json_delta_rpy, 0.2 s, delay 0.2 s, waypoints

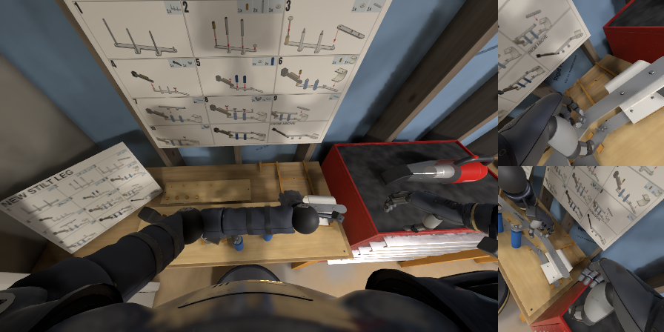R 274 -451 291, -1 9 -100, 91 42 3, 48, tips 15 15 124, 21 78 125, 3 78 125, -13 79 122, -28 81 109. L 366 -176 159, 1 0 -100, -100 10 -1, 38, tips 15 -12 124, 15 -85 125, 6 -44 74, -10 -40 66, -22 -39 60. Base. Camera 124 -3 776, 59 -3 -81, -4 -100 0

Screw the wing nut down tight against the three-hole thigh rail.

{"right": {"position": {"x": 0.1, "y": -0.7, "z": -0.3}, "rotation": {"roll": 0.1, "pitch": 0.0, "yaw": -0.9}, "thumb": {"thumb_x": 0.4, "thumb_y": -0.2, "thumb_z": 0.0}, "index": {"index_x": 0.0, "index_y": 0.4, "index_z": -0.2}, "little": {"little_x": 0.2, "little_y": -0.6, "little_z": 0.8}}, "left": {"position": {"x": 4.0, "y": -1.9, "z": 0.9}, "rotation": {"roll": -0.2, "pitch": 0.0, "yaw": -0.5}, "grip": 0.26, "thumb": {"thumb_x": 0.0, "thumb_y": -13.6, "thumb_z": 0.1}, "index": {"index_x": 0.5, "index_y": -0.5, "index_z": 0.0}, "middle": {"middle_x": 0.0, "middle_y": 0.0, "middle_z": 0.1}, "ring": {"ring_x": -0.1, "ring_y": 0.0, "ring_z": -0.2}, "little": {"little_x": 0.4, "little_y": 0.2, "little_z": 0.0}}}
